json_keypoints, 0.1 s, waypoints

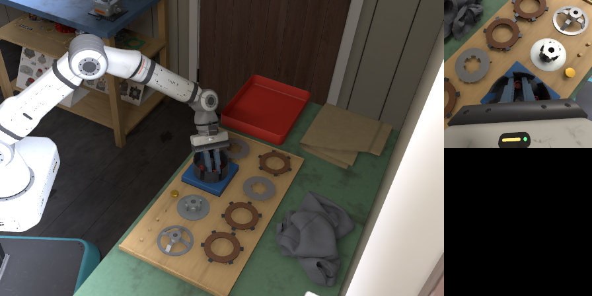R 704 40 67, 18 -51 -84, -95 -32 -1, 16. Base. Camera 683 -1056 1188, 3 73 -68, 100 1 5
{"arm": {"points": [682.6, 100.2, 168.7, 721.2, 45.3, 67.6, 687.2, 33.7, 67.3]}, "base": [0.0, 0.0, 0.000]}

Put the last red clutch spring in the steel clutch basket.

{"arm": {"points": [681.6, 100.6, 164.2, 725.3, 46.5, 63.8, 681.7, 31.9, 63.2]}, "base": [0.4, 0.0, 0.000]}
